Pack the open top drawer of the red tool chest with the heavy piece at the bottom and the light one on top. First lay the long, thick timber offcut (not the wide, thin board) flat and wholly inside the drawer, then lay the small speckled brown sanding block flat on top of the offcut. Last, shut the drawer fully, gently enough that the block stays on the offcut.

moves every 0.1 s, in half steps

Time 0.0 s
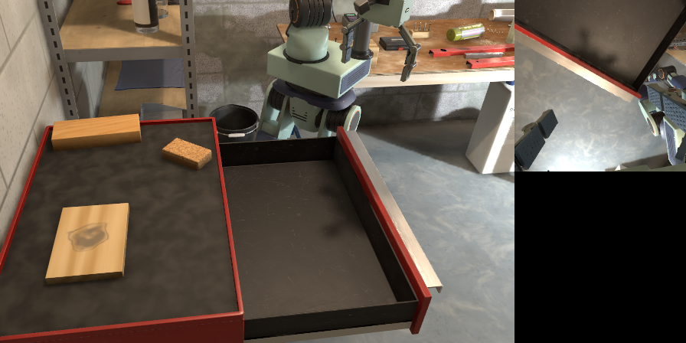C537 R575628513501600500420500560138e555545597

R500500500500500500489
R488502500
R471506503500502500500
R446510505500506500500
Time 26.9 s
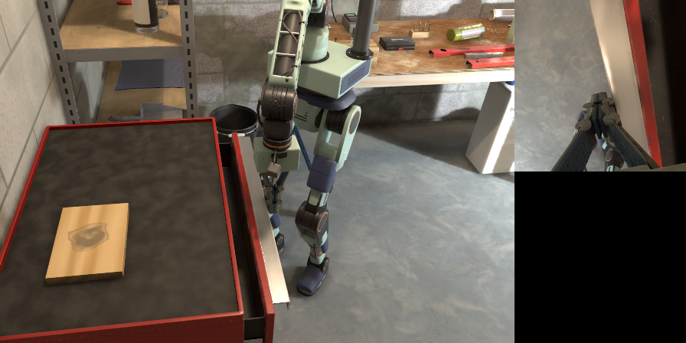C537 R517700475500600500401500485000e533583548

R437502491
R444502491
R452502493
R458502494
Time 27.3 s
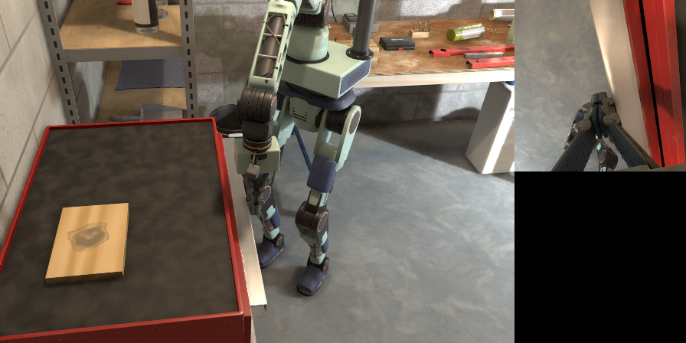C537 R506700473500600500401500485000e527587547

R466502496
R479502497502500499500
R491498497
hold
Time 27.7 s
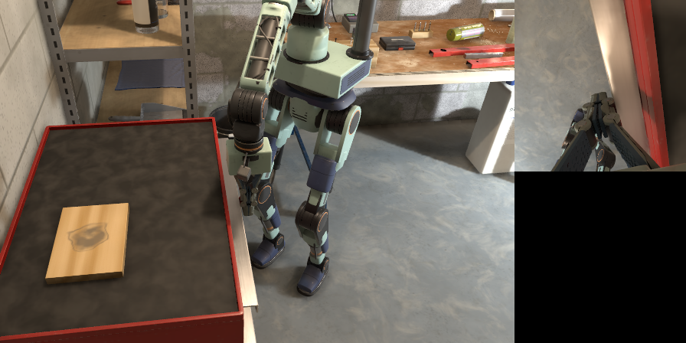C537 R503700473501600501401501485000e524589547

hold
R507496500
R524492501
R551486505
R568478508500500500540
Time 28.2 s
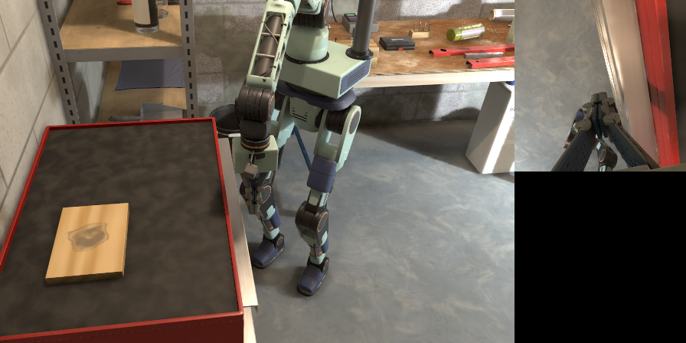C537 R508698473501600500401501486000e527586547

R573460509500500500540
R569444510500500500540
R553434508500500500540
R537434505500500500540
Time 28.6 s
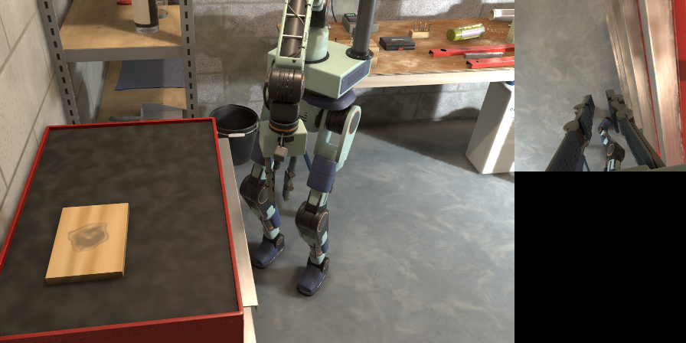C537 R523687475500600499401500486030e535576552

R521446503502500499540
R513462501502500499540
R506480498502500499531
hold
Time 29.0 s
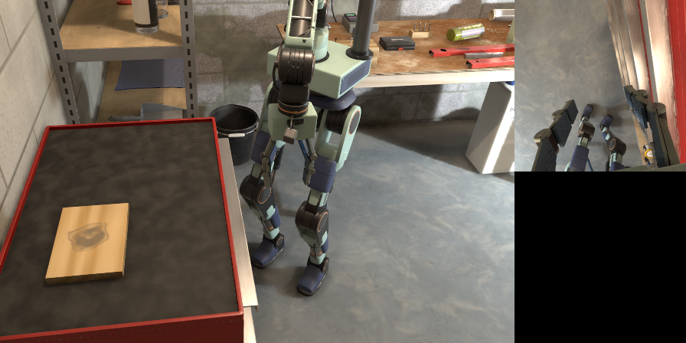C537 R526678476500600500401500486088e537573555

R500502500500500500500
hold
hold
hold
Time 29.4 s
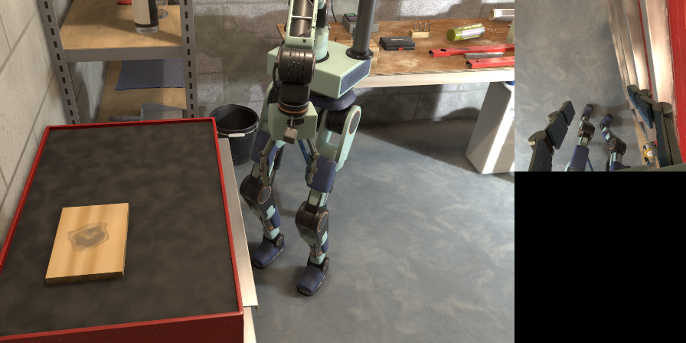C537 R526678476500600500401500486090e537573555

hold
hold
hold
hold
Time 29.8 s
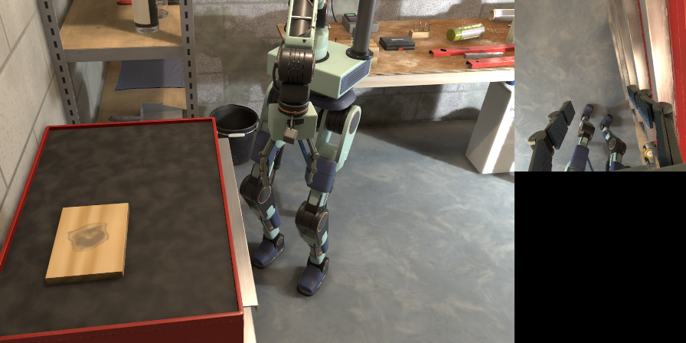C537 R526678476500600500401500486090e537573555

hold
hold
hold
hold
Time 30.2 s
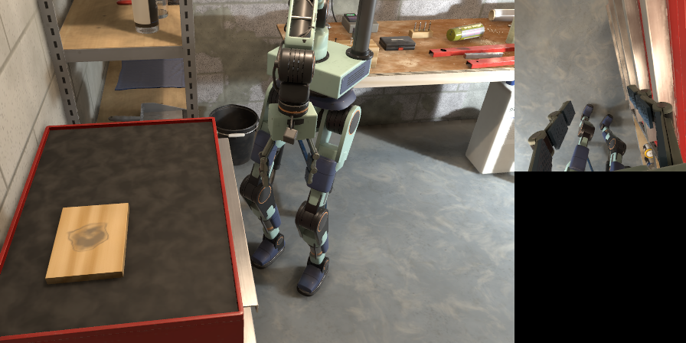C537 R526679476500600500401500486090e537573555

done
